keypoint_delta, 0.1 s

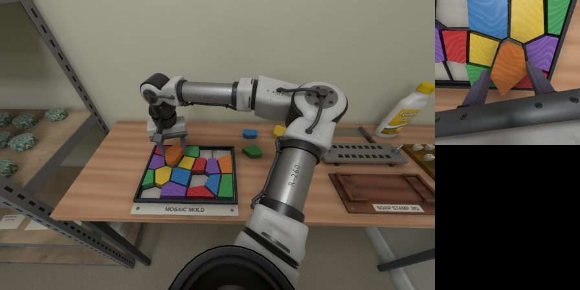R -153 434 405, 0 100 0, -97 0 -24, 61. Base. Camera 502, 0 71 70, 100 0 0

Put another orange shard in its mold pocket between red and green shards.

R500501500495501498503501500 B500500500
